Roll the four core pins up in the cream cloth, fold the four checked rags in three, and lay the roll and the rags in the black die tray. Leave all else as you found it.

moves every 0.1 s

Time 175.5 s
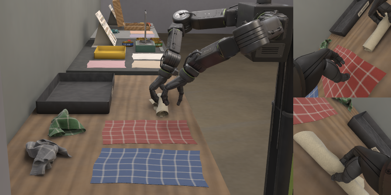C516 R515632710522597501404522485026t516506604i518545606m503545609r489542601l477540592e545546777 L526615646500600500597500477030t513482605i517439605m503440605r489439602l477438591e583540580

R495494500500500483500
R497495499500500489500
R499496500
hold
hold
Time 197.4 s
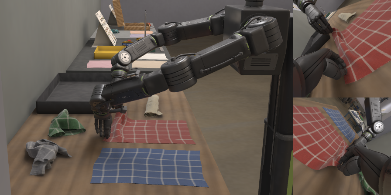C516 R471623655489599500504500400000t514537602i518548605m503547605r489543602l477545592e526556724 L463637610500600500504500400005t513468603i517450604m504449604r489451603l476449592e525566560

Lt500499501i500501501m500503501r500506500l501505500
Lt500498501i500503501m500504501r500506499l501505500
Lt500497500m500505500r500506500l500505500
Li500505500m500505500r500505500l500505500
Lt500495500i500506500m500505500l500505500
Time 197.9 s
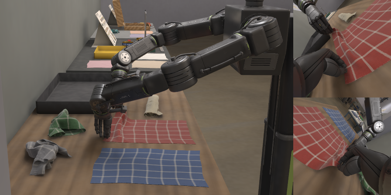C516 R471623655489599500504500400000t514537602i518548605m503547605r489543602l477545592e526556724 L463637610500600500504500400000t513465604i517453606m504455605r489460603l477457592e525566560

Li500506499m500505500
Lt500496500i500507499m500505500
Lt500494499i500505499m500501499
Lt501488495i499508497m500503498
Lt502480491i499512495m500505497
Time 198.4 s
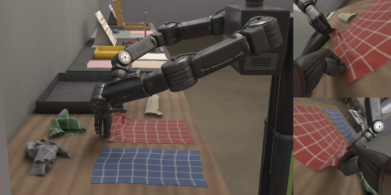C516 R471623655489599500504500400000t514537602i518548605m503547605r489543602l477545592e526556724 L463637610500600500504500400000t511462605i517457606m504459605r489461602l477460592e525566560

L501501499t503476490i499515494m500508497
hold
hold
Lt506477490i500513494
hold
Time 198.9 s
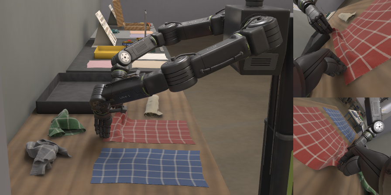C516 R471623655489599500504500400000t514537602i518548605m503547605r489543602l477545592e526556724 L463637610500600500504500400000t510460604i517459605m502460605r489461602l477460592e525566560

hold
L501498499t504480491i498512495
L501495498t503488495i498508497m502504498r500499500l500499500
L501494497501500500500t502503500i499499500m501497500r500494500l500494500
L502494497t502505501i500499500m501499500r500497500l499496500
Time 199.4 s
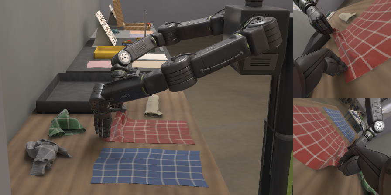C516 R471623655490599500504500400000t514537602i518548605m503547605r489543602l477545592e526556724 L463636609500600501504501400000t511459604i519459605m503459605r489459602l477458592e525566559

L502495497502500500500t501510501i499493501m500493500r500492500l500494500
L501497496503500500500t502505501i500498500m500498500r500499500l500498500
L500498496503500500500t502509501i500491501m500493500r500494500l500495500
L500499496503500500500t502513501i500489501m500490500r500492500l500491500
L501499497t503517501i501483501m501486500r500485500l500486500
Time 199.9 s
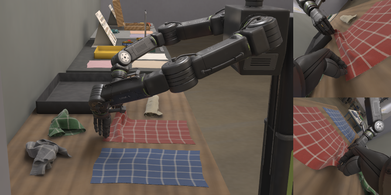C516 R471623655490599500504500400000t514537602i518548605m503547605r489543602l477545592e526556724 L463635608500600504503504400008t512471605i518452607m503449605r489450602l476449592e525566558

Lt501514500i500484499m501487500l500488500
Lr500491500l500491500
Lm500496500l500495500
hold
Lt500501500
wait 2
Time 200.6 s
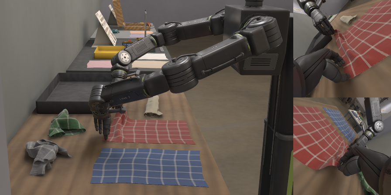C516 R471623655490599500504500400000t514537602i518548605m503547605r489543602l477545592e526556724 L463635608500600505503505400032t513483605i518438606m503439605r489438602l476437592e526566558

hold
L502502500
L502506501
L502509501
L502508501499500501500
L502507500
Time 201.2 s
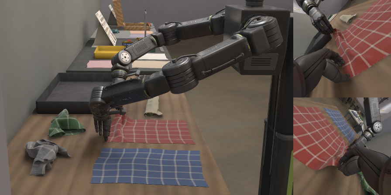C516 R472623655489599500504500400000t514537602i518548605m503547605r489543602l477545592e526556724 L463637608500600504504504400032t513483604i518438606m503439605r489438602l476437592e526567559

L502505500
L501504500
L501503500
hold
hold
L502502500t499497500i500503500m500501500r500504500l500504500
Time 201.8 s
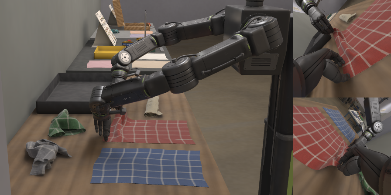C516 R472623655489599500504500400000t514537602i518548605m503547605r489543602l477545592e526556724 L462637608499600503504503400032t513483604i518438606m503439605r489438602l476437592e525567559

L502502501t500489498i499507499m500503499r500506500l500506500
L502502502t501484497i499509498m500504499
L502502503t500497500i500502500m500503500r500501500l501501500
L502501503t499501502i500501501m500504501r500501500l501501500
L503501503t499502501i500499501m500499501r500503500l500503500
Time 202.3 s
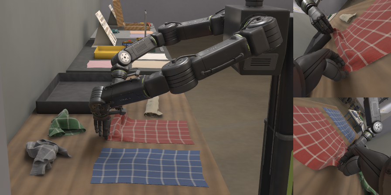C516 R471623655490599500504500400000t514537602i518548605m503547605r489543602l477545592e526556724 L462637609499600504504504400018t513474603i517444605m503443605r489443602l477442592e525567559

L503502503t500492498i500505499m500502499r500504500l500504500
L502502503t501483494i500511497m500505498r500505500l500505500
L501502503t502481493m500506498
L501502502t501487495
L502502502i500507498m500503500r500502500l500502500
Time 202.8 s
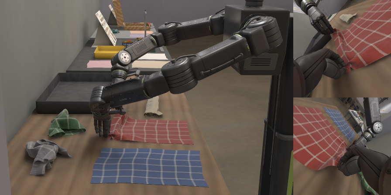C516 R471623655490599500504500400000t514537602i518548605m503547605r489543602l477545592e526556724 L462637610499600504503504400001t513463600i518450604m503448603r489449602l477448592e525567560

Lm500502500r500502500
L502502502t502492497i499508498m500502500r500502500l500502500
L502502502t502491497m500502500r500502500l500502500
L502502502i499508498
Lt502490496m500502499r500502500l500502500
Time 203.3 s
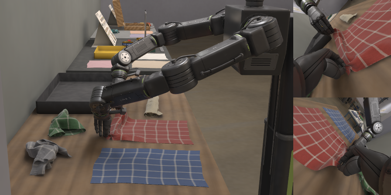C516 R472623655489599500504500400000t514537602i518548605m503547605r489543602l477545592e526556724 L462637611499600504504504400000t512462601i517452604m503451604r489452602l477451592e525568561

Lt503489496i500509497r500502500l500502500
Lm500502500
hold
Li499509497r500501500l500501500
Lt502488495i499510497m500501500r500502500
Lm500501500l500501500
Lm500502500l500501500
Lt503487494i499511496r500501500l500502500
Lm500502499
R502500500 L503499500r500501500
R503499500 L504495500
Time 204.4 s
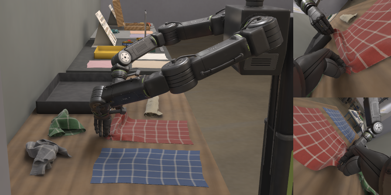C516 R472623655489599500504500400000t514537602i518548605m503547605r489543602l477545592e526556724 L463637611499600504503504400000t512462602i517452605m503455603r489456603l477455592e525568561

R505498500 L506490500
R507496499499500500500 L507485499
R509495499 L509481499499500502500
R510495499500500501500 L511480498498500503500
R510495500 L513479498498500504500
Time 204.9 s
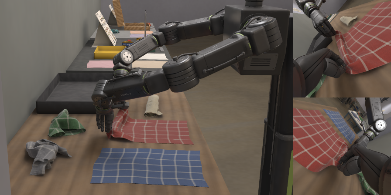C516 R474622655489599499504500400000t514537602i518548605m503547605r489543602l477545592e527555726 L465631611498600503503503400000t512462602i517452605m503455603r489457602l477455592e526564554

R510496499500500502500 L516480498498500505500
R510496499 L517480498498500505500
R511496499500500502500 L519482497498500505500
R511496500500500502500 L519484497499500504500e507485479
R511496500500500502500 L520486497499500504500
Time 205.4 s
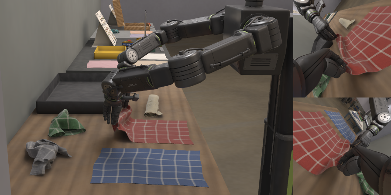C516 R477621655487599500504500400000t514537602i518548605m503547605r489543602l477545592e529553729 L470624610491600500504500400000t512462602i517452605m503455603r489457602l477455592e529558543

R511497499500500502500 L520488498500500504500
R510497499 L521490498500500503500
R510497499500500502500 L520492498500500503500
R509497499 L520494498500500503500
R509498499 L519495498
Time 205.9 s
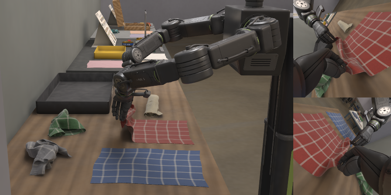C516 R481619654484599500503500400000t514537602i518548605m503547605r489543602l477545592e530552732 L479620609485599499504500400000t512462602i517452605m503455603r489457602l477455592e533554535

R507499500499500501500 L516496499500500502500
R505499500 L511497499
hold
L503499500
hold
hold
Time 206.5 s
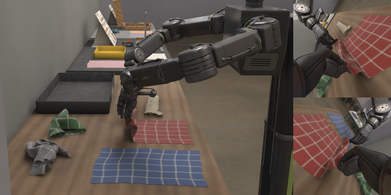C516 R483619654483599499503499400000t514537602i518548605m503547605r489543602l477545592e531552733 L483619608483599499504500400000t512462602i517452605m503455603r489457602l477455592e535553532

hold
hold
L501500499
hold
hold
L501500500
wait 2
R508501500501500503500 L508500500500500503500
R516502500501500506500e505493508 L515502499500500506500
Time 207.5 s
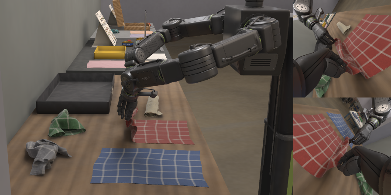C516 R484619654482598499504500400000t514537602i518548605m503547605r489543602l477545592e531552733 L484620608482598499504500400000t512462602i517452605m503455603r489457602l477455592e536553532

R523503500500500509500 L522503499499500509500
R528505500500500511500 L527505499499501511500
R531507499500500512500 L530507499500501512500
R533510499500499513500 L532509499500501513500
R533511499499499514500 L532511500500500514500
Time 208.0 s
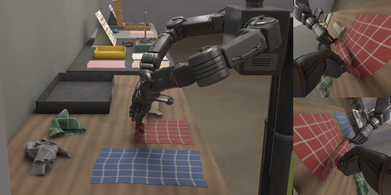C516 R495622654466594500504501400000t514537602i518548605m503547605r489543602l477545592e536551739 L494622607466594499503500400000t512461602i517452605m503455603r489457602l477455592e542553525

R532513499499499515500 L532513501500500515500
R530515500499500515500 L530515501500500515500
R528517501499500515500 L528516500500501515500
R526518501499500514500 L525518499499501514500
R523518501499500513500 L522519500499500513500
